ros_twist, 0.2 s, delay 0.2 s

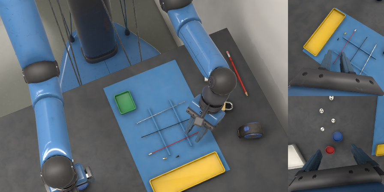R 577 -275 970, 0 0 -100, 0 100 0, 94. L 568 111 923, 29 -40 -87, -89 -44 -10, 30. Base. Camera 788 -152 2153, -30 13 -95, 39 92 0

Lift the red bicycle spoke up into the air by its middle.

right_twist: {linear: {x: 0.000, y: 0.000, z: 0.000}, angular: {x: 0.00, y: 0.00, z: 0.00}}
right_gripper: {position: 0.094}
left_twist: {linear: {x: -0.014, y: -0.090, z: -0.025}, angular: {x: -0.05, y: 0.06, z: -0.66}}
left_gripper: {position: 0.030}
cmd_vel: {linear: {x: 0.000, y: 0.000}, angular: {z: 0.00}}
